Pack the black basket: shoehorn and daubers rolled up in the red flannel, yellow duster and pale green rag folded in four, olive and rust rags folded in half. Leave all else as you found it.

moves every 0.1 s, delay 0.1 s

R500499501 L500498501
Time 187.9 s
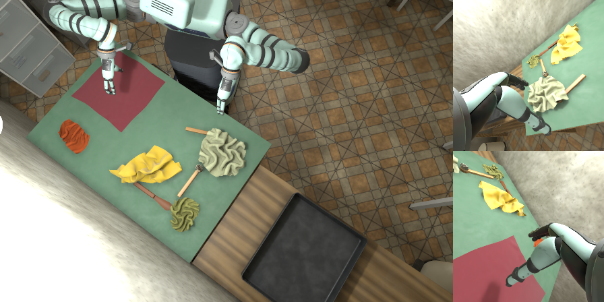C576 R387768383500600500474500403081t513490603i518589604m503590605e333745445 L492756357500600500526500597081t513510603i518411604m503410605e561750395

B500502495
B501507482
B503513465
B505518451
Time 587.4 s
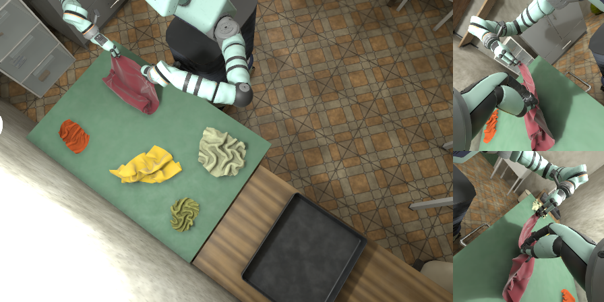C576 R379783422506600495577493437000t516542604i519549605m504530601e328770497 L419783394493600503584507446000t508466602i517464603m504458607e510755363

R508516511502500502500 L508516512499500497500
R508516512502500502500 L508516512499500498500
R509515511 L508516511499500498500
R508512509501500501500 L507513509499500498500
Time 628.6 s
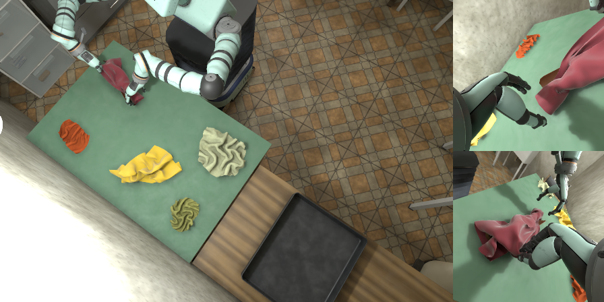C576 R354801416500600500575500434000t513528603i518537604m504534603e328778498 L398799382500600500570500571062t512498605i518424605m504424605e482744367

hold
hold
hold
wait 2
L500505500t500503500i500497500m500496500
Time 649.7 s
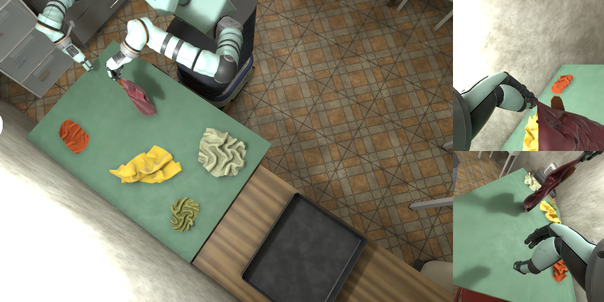C576 R346787413500600500567500426040t513513605i518566605m503566605e328771496 L395742376476595481575531559000t510463604i518463604m504463605e490726375

L482505513501502500500
L489514508503501498500
L497520502504500496500
L505522497504500495500
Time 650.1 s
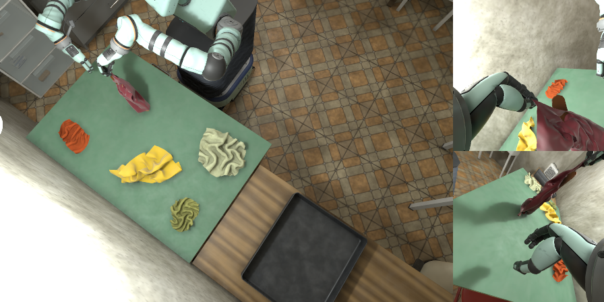C576 R346787413500600500567500426040t513513605i518566605m503566605e328771496 L388746380478596484577527558000t510463604i518463604m504463605e484727375

L511522494504500495500
L515520492503500496500
L518518490502500497500
L519516490502500498500
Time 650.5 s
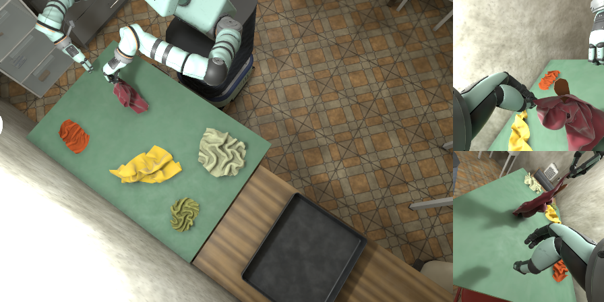C576 R346787413500600500567500426040t513513605i518566605m503566605e328771496 L392757378485598488578519559000t510463604i518463604m504463605e489731372

L519515490502500498500
L519515490502500497500
L519515489
L519516489501500498500
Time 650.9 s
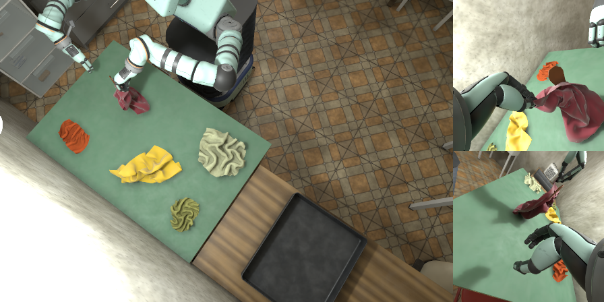C576 R346787413500600500567500426040t513513605i518566605m503566605e328771496 L400764373488599491579515560000t510463604i518463604m504463605e497736369

L519516490502500497500
L518515490502500497500
L518515490502500497500
L519516491502500498500
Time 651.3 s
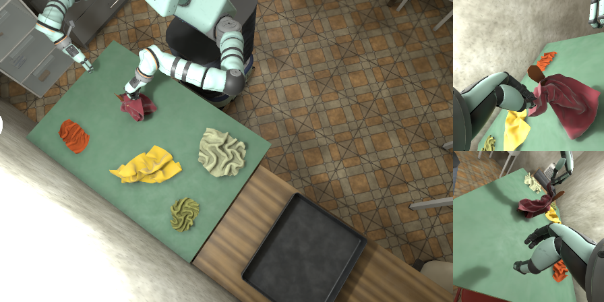C576 R346787413500600500567500426040t513513605i518566605m503566605e328771496 L408772368491599493579511560000t510463604i518463604m504463605e504740367

L519516492502500498500
L519516493502500497500
L519516495
L520517497501500498500
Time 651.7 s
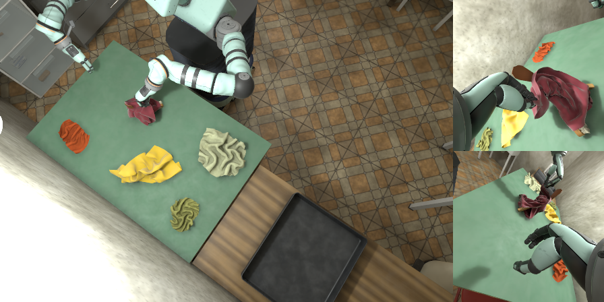C576 R346787413500600500567500426040t513513605i518566605m503566605e328771496 L417781364495600496580506560000t510463604i518463604m504463605e512744367

L520517498502500497500
L520517498502500497500
L519516498501500498500
L517514499501500498500
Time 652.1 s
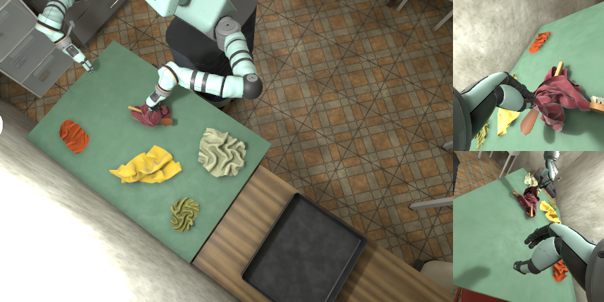C576 R346787413500600500567500426040t513513605i518566605m503566605e328771496 L425788363498600498580503560000t510463604i518463604m504463605e520747367

L515512499
L509506499501500499500
L503501500
hold
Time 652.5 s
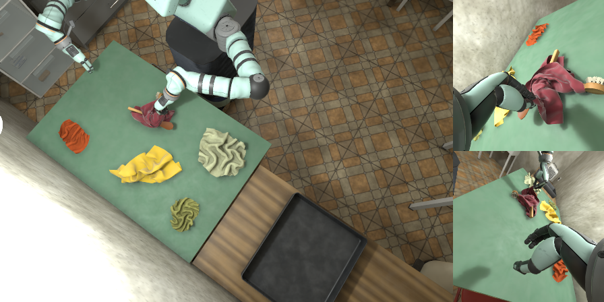C576 R346787413500600500567500426040t513513605i518566605m503566605e328771496 L430793362500600500580500560000t510463604i518463604m504463605e524749368

hold
hold
hold
hold
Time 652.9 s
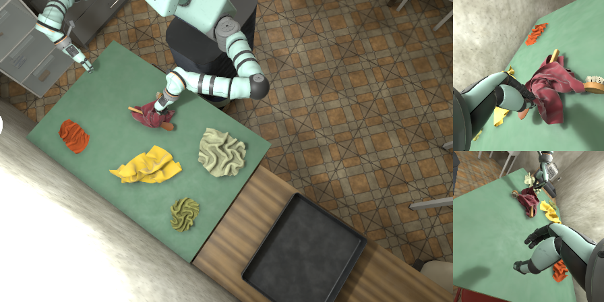C576 R346787413500600500567500426040t513513605i518566605m503566605e328771496 L430793362500600500580500560000t510463604i518463604m504463605e524749368

hold
hold
hold
hold
hold
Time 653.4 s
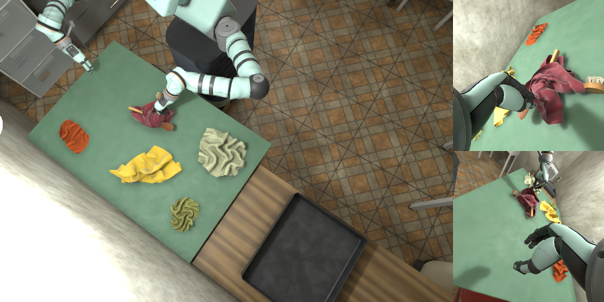C576 R346787413500600500567500426040t513513605i518566605m503566605e328771496 L430793362500600500580500560000t510463604i518463604m504463605e524749368

hold
hold
hold
hold
hold
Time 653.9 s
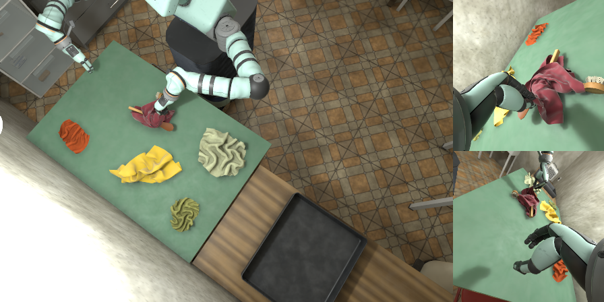C576 R346787413500600500567500426040t513513605i518566605m503566605e328771496 L430793362500600500580500560000t510463604i518463604m504463605e524749368

hold
hold
hold
hold
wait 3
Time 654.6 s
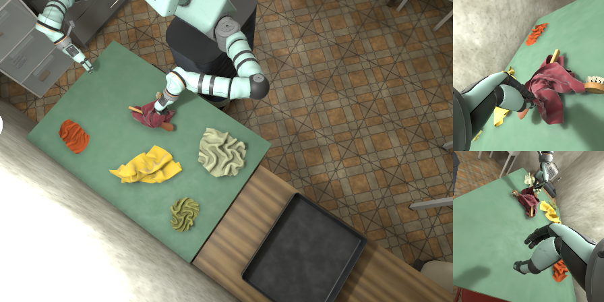C576 R346787413500600500567500426040t513513605i518566605m503566605e328771496 L430793362500600500580500560000t510463604i518463604m504463605e524749368

hold
hold
hold
hold
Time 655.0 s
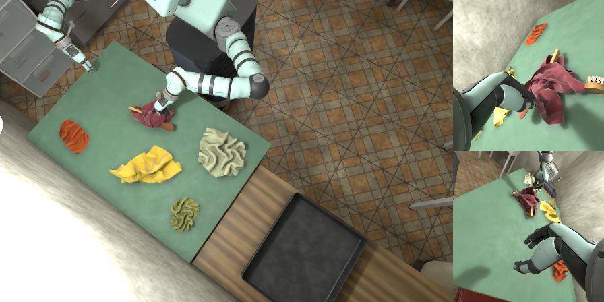C576 R346787413500600500567500426040t513513605i518566605m503566605e328771496 L430793362500600500580500560000t510463604i518463604m504463605e524749368

hold
hold
hold
hold
hold
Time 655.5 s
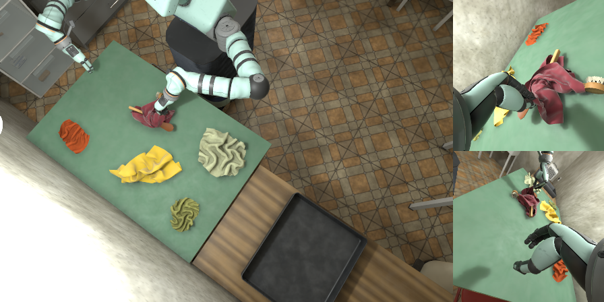C576 R346787413500600500567500426040t513513605i518566605m503566605e328771496 L430793362500600500580500560000t510463604i518463604m504463605e524749368

hold
hold
hold
hold
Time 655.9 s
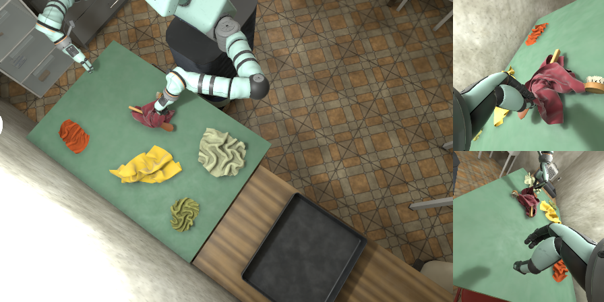C576 R346787413500600500567500426040t513513605i518566605m503566605e328771496 L430793362500600500580500560000t510463604i518463604m504463605e524749368

hold
hold
hold
hold
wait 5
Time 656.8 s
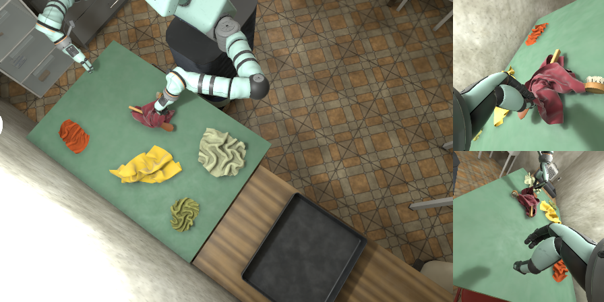C576 R346787413500600500567500426040t513513605i518566605m503566605e328771496 L430793362500600500580500560000t510463604i518463604m504463605e524749368

hold
hold
hold
L505494497
L510489494500499500500
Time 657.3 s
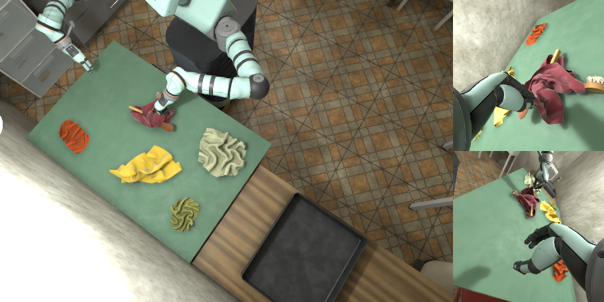C576 R346787413500600500567500426040t513513605i518566605m503566605e328771496 L431792362500600500580500560000t510463604i518463604m504463605e524749369

L511487492
L511488492500499500500
L511488492
L511488492500499500500
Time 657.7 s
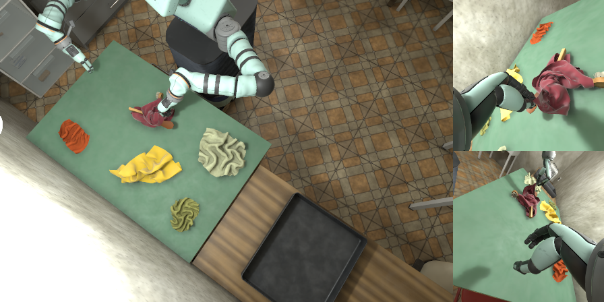C576 R346787413500600500567500426040t513513605i518566605m503566605e328771496 L435787358500600500579500561000t510463604i518463604m503463605e529748371

L511487492500498500500
L510486493
L509485494499499500500
L508485494499499501500
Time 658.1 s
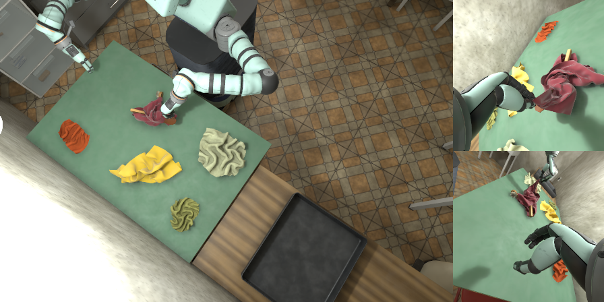C576 R346787413500600500567500426040t513513605i518566605m503566605e328771496 L439782355500600499578501563000t510463604i518463604m503463605e532747373

L508484494499499501500
L508484495498499501500
L507484496
L507483496499499502500
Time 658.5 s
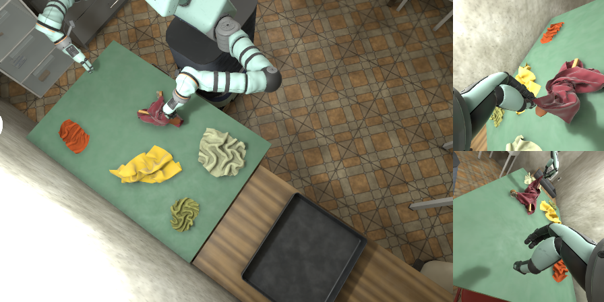C576 R346787413500600500567500426040t513513605i518566605m503566605e328771496 L443776352498600498577503564000t510463604i518463604m503463605e535746374

L507483495499499502500
L506483495499499501500
L506483496499499501500
L506484496498499501500
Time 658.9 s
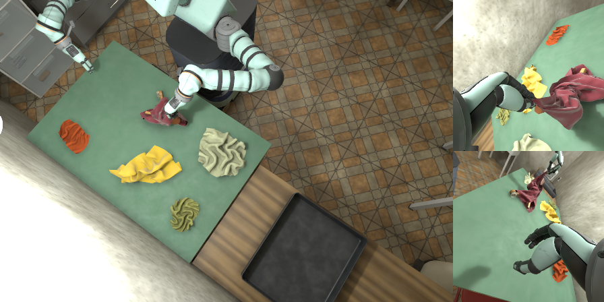C576 R346787413500600500567500426040t513513605i518566605m503566605e328771496 L445769349496600496576506565000t510463604i518463604m503463605e537745376

L504490498499499501500
hold
L501498501
hold
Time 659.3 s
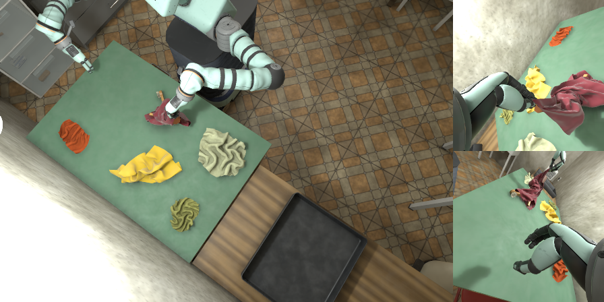C576 R346787413500600500567500426040t513513605i518566605m503566605e328771496 L446767348495600495575507566000t510463604i518463604m503463605e537745376

hold
L501492499499500501500
L501487496498500503500
L501485496497500503500
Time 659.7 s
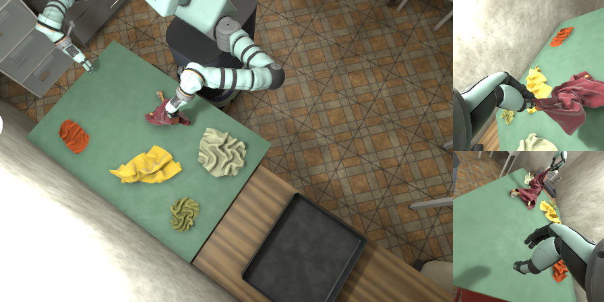C576 R346787413500600500567500426040t513513605i518566605m503566605e328771496 L446764347493600494575509566000t510463604i518463604m504463605e537745376

L501485496497500503500
L501485496497500503500
L501485496498500503500
L501484496498500503500e499496501
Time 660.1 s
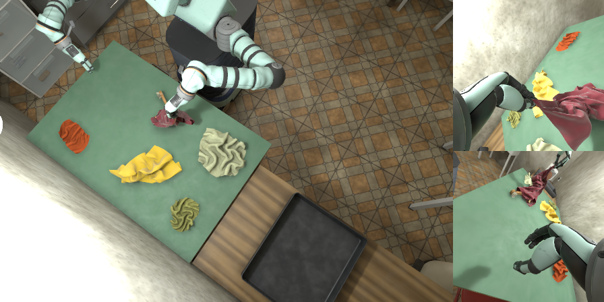C576 R346787413500600500567500426040t513513605i518566605m503566605e328771496 L446758345489599490574515565000t510463604i518463604m504463605e538745377

L501484496497500503500
L502485496497500503500
L501486496498500502500
L501491498
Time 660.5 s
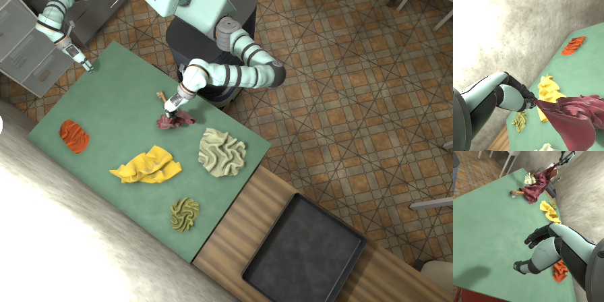C576 R346787413500600500567500426040t513513605i518566605m503566605e328771496 L446752343485598487574520564000t510463604i518463604m504463605e538743377

L501496500499500501500
hold
hold
hold
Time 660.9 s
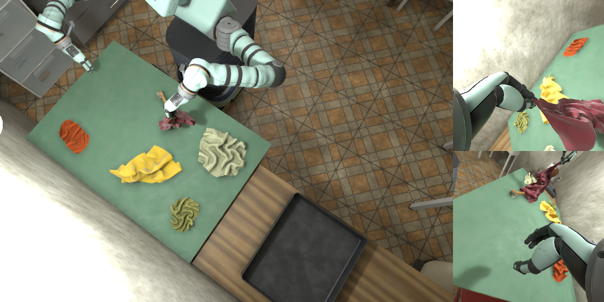C576 R346787413500600500567500426040t513513605i518566605m503566605e328771496 L447751342484598486574521564000t510463604i518463604m504463605e538743378

hold
hold
hold
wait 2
L493494500499500501500
